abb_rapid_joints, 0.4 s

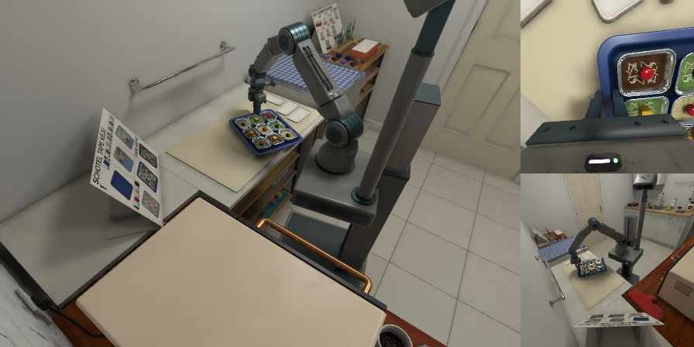R joints 25 45 -10 93 11 43 89, 529 -294 35, -1 1 -100, -78 63 1, 19. Torso joints 499. Base. Camera 26 967 872, 25 -68 -69, -93 -38 3
MoveAbsJ [24.8,45.0,-10.4,93.5,10.7,43.1,88.7], vmax, fine, tool0;
g_MoveTo 19.0;
Set_torso [498.6];
Set_base [0.0,0.0,0.0];

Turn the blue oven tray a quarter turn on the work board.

MoveAbsJ [24.7,40.8,-15.0,103.4,15.4,38.1,97.9], vmax, fine, tool0;
g_MoveTo 0.3;
Set_base [-0.1,0.0,0.0];
